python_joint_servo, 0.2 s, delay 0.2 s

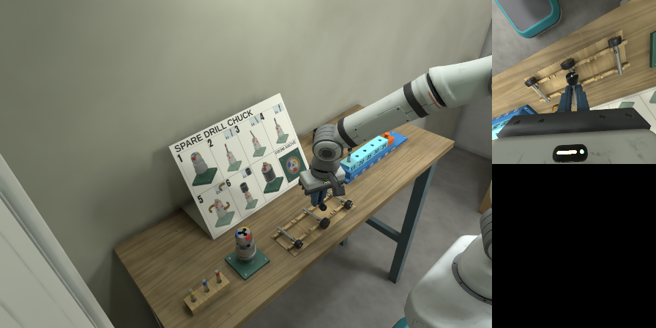R joints -29 11 118 -9 45 -125, 464 200 989, 15 -4 -99, 34 94 1, 9. Torso joints 456. Base. Camera 2 753 1690, 65 -45 -61, -63 -77 -9
arm.servo_j([-0.512, 0.191, 2.055, -0.150, 0.792, -2.178])
arm.gripper.move(0.009)
torso.move(0.456)
base.move(0.000, 0.000, 0.000)

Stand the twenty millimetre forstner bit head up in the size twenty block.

arm.servo_j([-0.196, 0.204, 1.973, 0.205, 1.056, -2.162])
arm.gripper.move(0.001)
